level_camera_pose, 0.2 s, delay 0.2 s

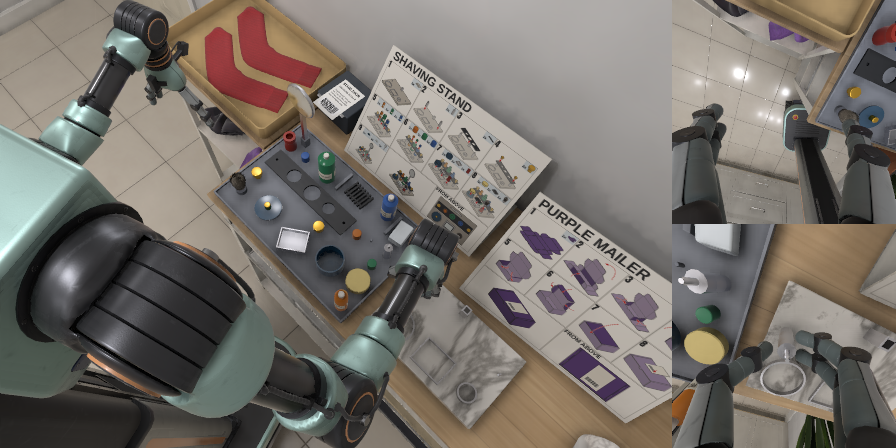R 162 966 294, 0 100 0, 94 0 -33, 24, tips 0 -21 145, 12 21 146, -12 20 146. L -356 843 675, 0 100 0, 88 0 -47, 126, tips 0 75 145, 12 -74 147, -12 -74 147. Base. Camera 1032, 0 91 41, 100 0 0
R541741323500600500594500467024t500500500i500500500m500500500 L411711419500600500588500453126t500500500i500500500m500500500 B500500500

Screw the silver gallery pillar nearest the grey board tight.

R541742323500600500581500558024t500499500
